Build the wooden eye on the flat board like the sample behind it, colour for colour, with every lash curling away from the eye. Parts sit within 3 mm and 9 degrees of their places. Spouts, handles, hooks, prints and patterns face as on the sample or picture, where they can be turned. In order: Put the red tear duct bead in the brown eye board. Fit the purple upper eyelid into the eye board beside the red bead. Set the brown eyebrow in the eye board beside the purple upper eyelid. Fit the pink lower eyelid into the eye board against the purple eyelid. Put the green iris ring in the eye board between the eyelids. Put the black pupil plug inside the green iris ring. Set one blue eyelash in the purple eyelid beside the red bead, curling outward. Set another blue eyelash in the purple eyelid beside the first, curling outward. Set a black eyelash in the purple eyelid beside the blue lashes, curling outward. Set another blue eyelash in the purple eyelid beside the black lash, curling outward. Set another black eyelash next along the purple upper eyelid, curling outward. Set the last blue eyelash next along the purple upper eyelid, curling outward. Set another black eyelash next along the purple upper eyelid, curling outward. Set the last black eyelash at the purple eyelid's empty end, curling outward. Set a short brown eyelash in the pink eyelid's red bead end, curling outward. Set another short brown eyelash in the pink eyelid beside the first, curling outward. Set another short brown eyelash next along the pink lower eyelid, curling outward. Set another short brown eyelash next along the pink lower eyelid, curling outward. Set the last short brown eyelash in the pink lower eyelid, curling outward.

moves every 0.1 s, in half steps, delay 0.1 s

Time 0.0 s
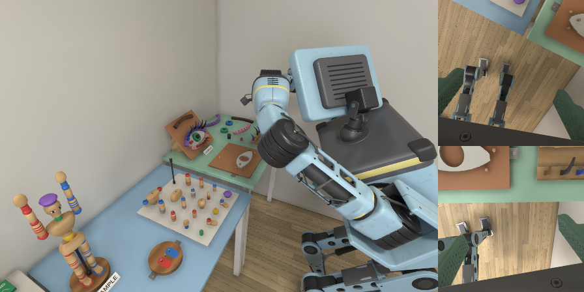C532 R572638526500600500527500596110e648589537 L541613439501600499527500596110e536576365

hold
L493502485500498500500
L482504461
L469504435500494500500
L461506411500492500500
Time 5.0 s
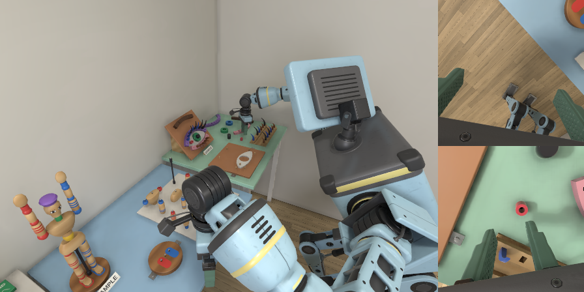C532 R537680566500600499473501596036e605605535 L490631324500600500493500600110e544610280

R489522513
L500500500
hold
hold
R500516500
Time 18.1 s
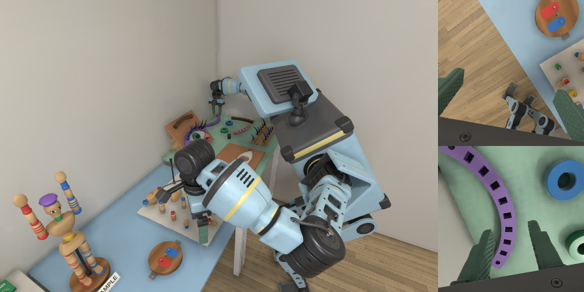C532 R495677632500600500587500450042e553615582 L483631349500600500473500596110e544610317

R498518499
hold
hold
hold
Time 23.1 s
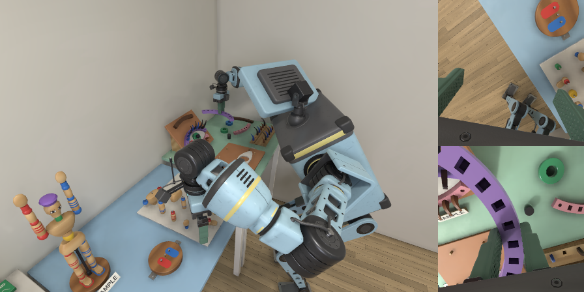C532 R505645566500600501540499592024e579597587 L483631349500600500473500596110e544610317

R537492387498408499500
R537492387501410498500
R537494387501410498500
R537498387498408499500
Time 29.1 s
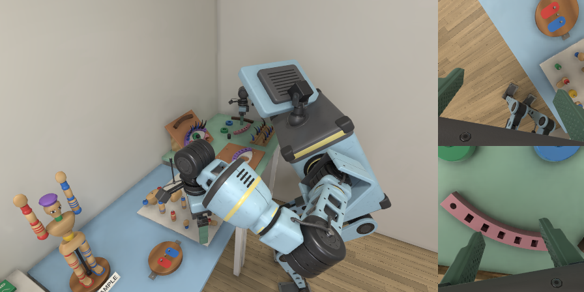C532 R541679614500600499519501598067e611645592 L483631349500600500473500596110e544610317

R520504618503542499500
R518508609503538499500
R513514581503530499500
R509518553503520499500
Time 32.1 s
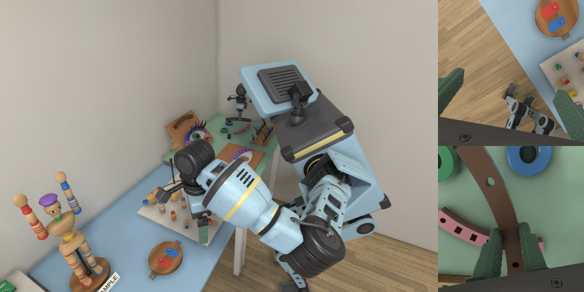C532 R534676608500600501508499600022e608640594 L483631349500600500473500596110e544610317

R455502382497454501500
R458504381497454501500
R458504381500452500500
R457504383500452500500
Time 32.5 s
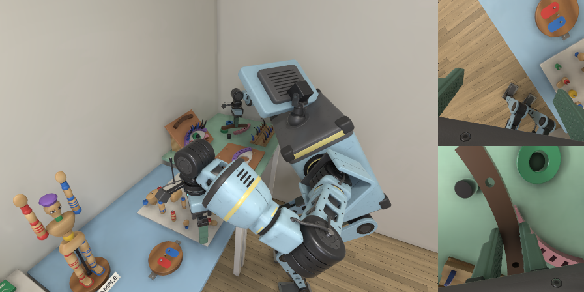C532 R525677582500600501473499596022e600633595 L483631349500600500473500596110e544610317

R457502383497454501500
R458502381497454501500
R458504381498454499500
R456504380498454499500e401426471
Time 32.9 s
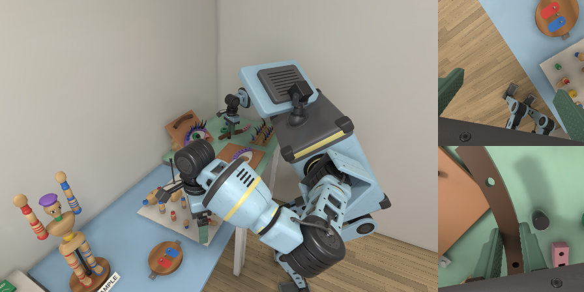C532 R516677557500600501441500581022e583615593 L483631349500600500473500596110e544610317

R457506383497454501500e399442463
R458510388497456501500
R462516397499460502500
R472524424499470502500
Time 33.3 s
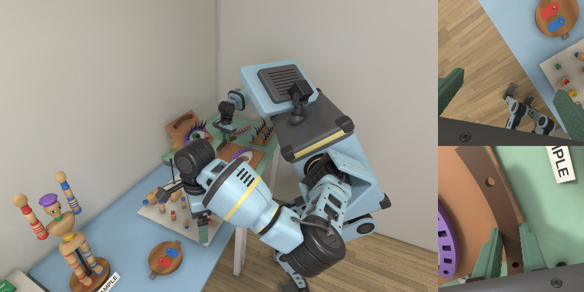C532 R509679535500600501420500561022e567606586 L483631349500600500473500596110e544609317

R481526452497482501500
R490516478497492501500
R497506494
hold
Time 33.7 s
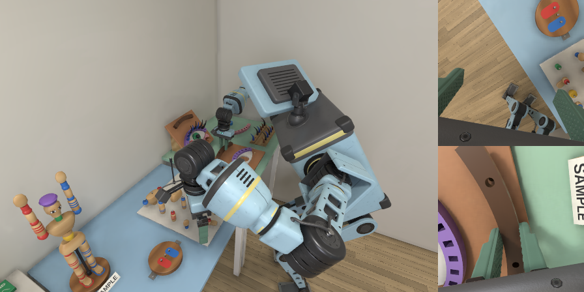C532 R505683526500600500414500551022e555603580 L483631349500600500473500596110e544610317

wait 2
R497502498500498500500
R497506498500496500500
R498510499
R500512500
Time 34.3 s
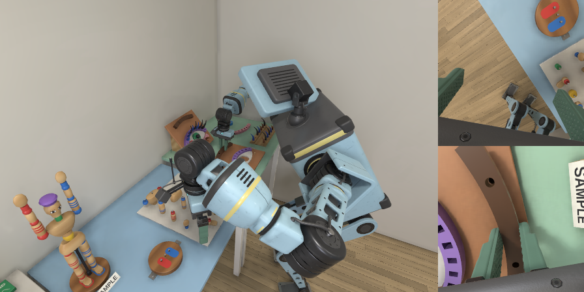C532 R505684526500600500413500549022e555603579 L483631349500600500473500596110e544610317

R500512500
R500510500
R500510500
R500512500
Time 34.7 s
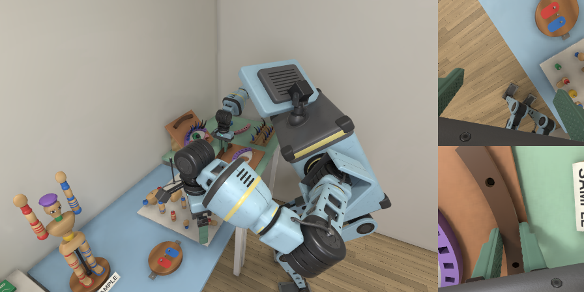C532 R505686526500600500413500549022e554604579 L483631349500600500473500596110e544610317

R500512500
R500510500
R500512500
R500500500
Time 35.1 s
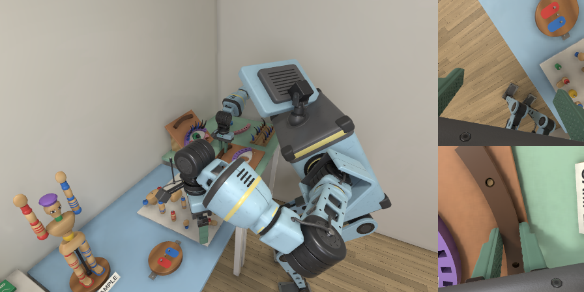C532 R505688526500600500413500549022e554604579 L483631349500600500473500596110e544610317

hold
hold
hold
hold
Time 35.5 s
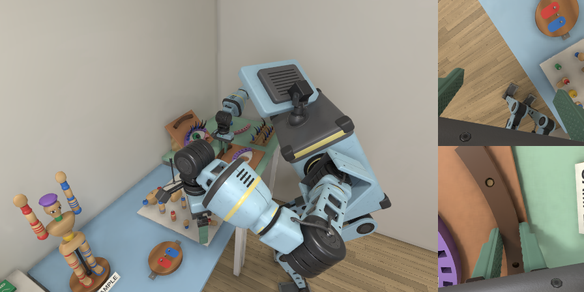C532 R505688526500600500413500549022e554604579 L483631349500600500473500596110e544610317

hold
R500500500500500500511
hold
hold
hold
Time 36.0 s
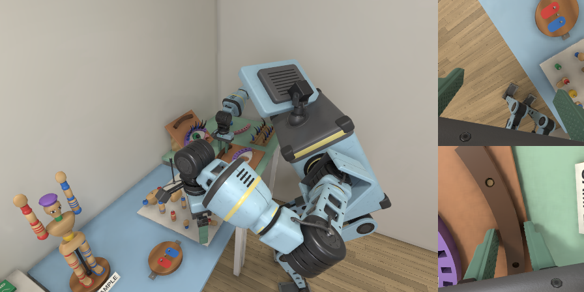C532 R505688526500600500413500549033e554604579 L483631349500600500473500596110e544610317

hold
R500480500
R500456500
R501448498
R501454498
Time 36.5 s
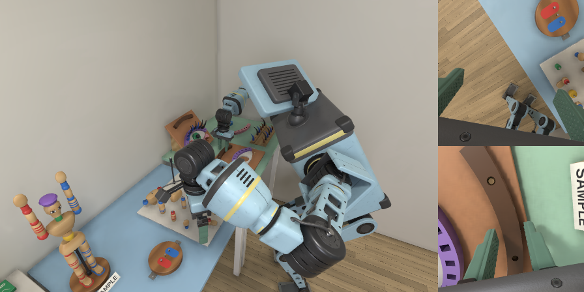C532 R505682526500600500413500549033e556601579 L483631349500600500473500596110e544610317

R500470500
hold
hold
hold
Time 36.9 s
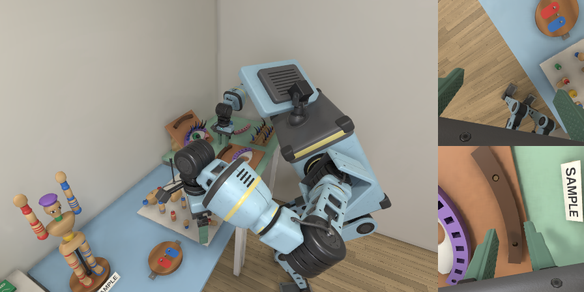C532 R505676526500600500413500549033e557600580 L483631349500600500473500596110e544610317

B499501498
B497506492
B493514483
B489522473
B486528466
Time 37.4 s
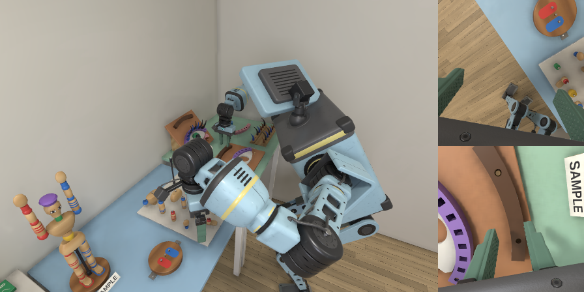C532 R509677526500600499415500552033e566600577 L481631350500600500476500597110e540610315

B485531463
B485530463
B486528465
B489523471
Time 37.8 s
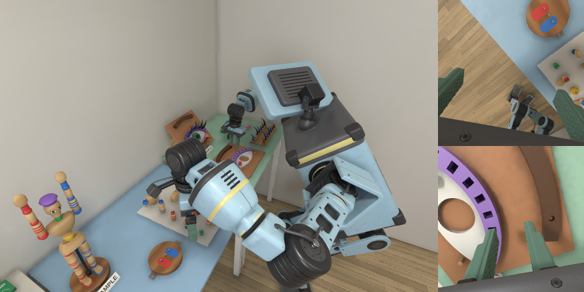C532 R523676523500600500420500560033e581600570 L477631351500600500486500599110e533610312

B492516479
B496508489
hold
hold
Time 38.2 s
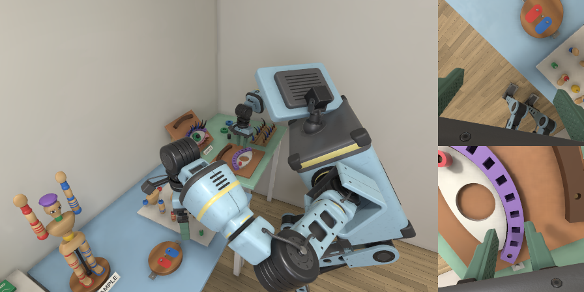C532 R531676521500600500425500566033e593600564 L474631352500600500493500600110e528610309

hold
hold
R501500504
R505500529
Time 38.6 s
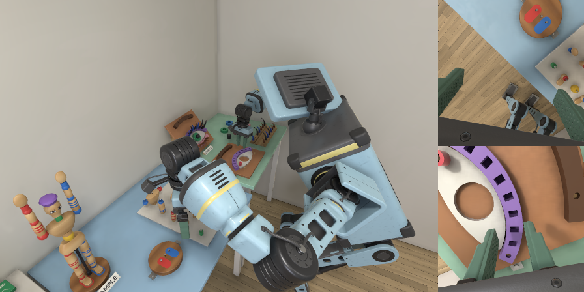C532 R531676522500600500424500565033e593600564 L474631353500600500492500600110e528610310

R510502558500500500510
R516502592
R519504614500502500500
R522504623
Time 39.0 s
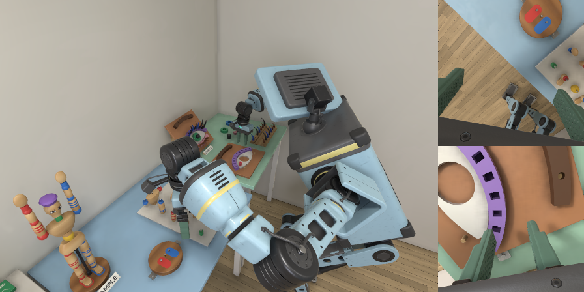C532 R533677537500600499424500566043e604605569 L474631353500600500492500600110e528610310

R522504625
R521504627503502499500
R521504627e537530508
R520506625e525528506
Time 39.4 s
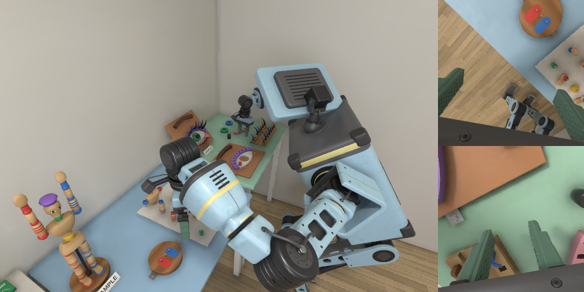C532 R538678565500600500425500567043e615612572 L474631353500600500492500600110e528610310

R520506625
R520508618
R519512607500502500500
R512516580
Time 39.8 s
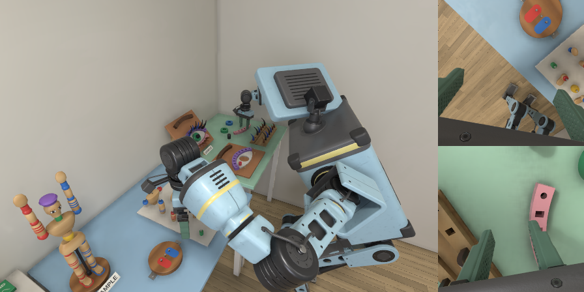C532 R543680591500600499426500567043e616615572 L474631353500600500492500600110e528610310

R505520550
R501514523
hold
R500500500502500501500
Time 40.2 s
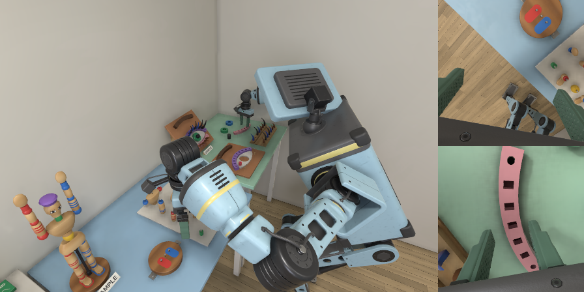C532 R544683601500600499426500567043e614615572 L474631353500600500492500600110e528610310

hold
hold
R499514502
R499528502501500498500
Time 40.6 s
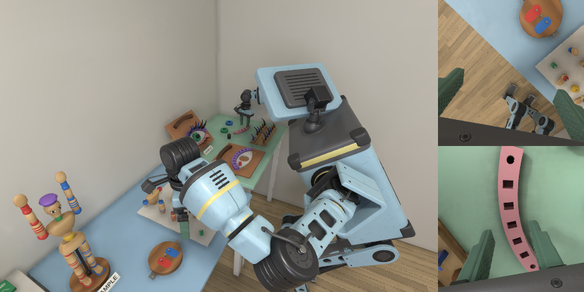C532 R544683601500600500426500567043e615616572 L474631353500600500492500600110e528610310

R499532502
R500528500500502500496
R500518500
R500510500500500500461
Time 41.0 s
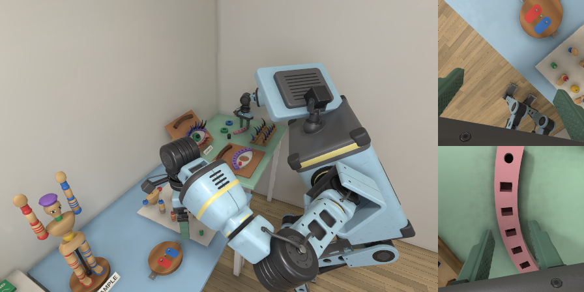C532 R544689601500600500427500568039e613617572 L474631353500600500492500600110e528610310

hold
hold
hold
R500496500
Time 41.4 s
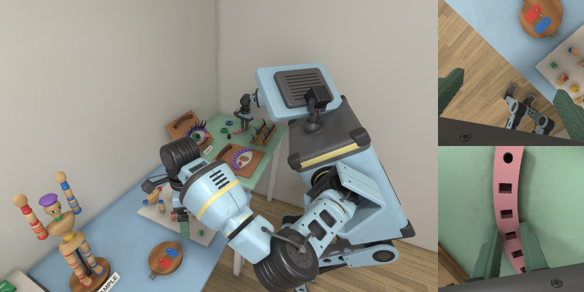C532 R544690601500600500426500568023e613617572 L474631353500600500492500600110e528610310

R502472501
R501444496
R501424484499498502500
R501420465
